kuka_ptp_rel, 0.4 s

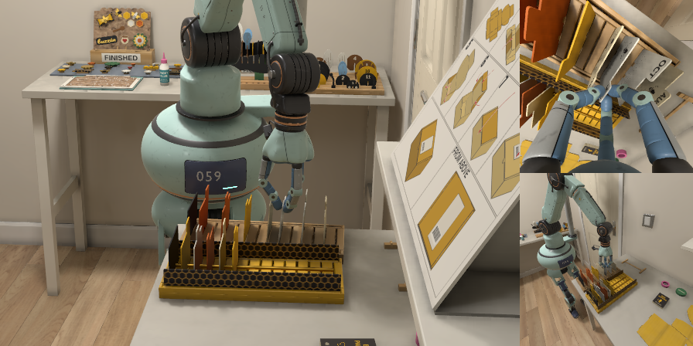R joints -12 29 105 -7 40 -58, 460 90 105, -1 -5 -100, 25 97 -5, 6, tips 0 -11 147, 10 6 147, -10 6 147. Torso joints 281. Base. Camera 1928 -191 689, -93 15 -33, 15 99 1

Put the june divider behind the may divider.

GRIP(0.0)
SET_thumb({thumb_x 0.0, thumb_y 6.4, thumb_z -3.1})
SET_index({index_x -8.3, index_y -4.9, index_z -4.8})
SET_middle({middle_x 8.0, middle_y -4.0, middle_z -5.1})
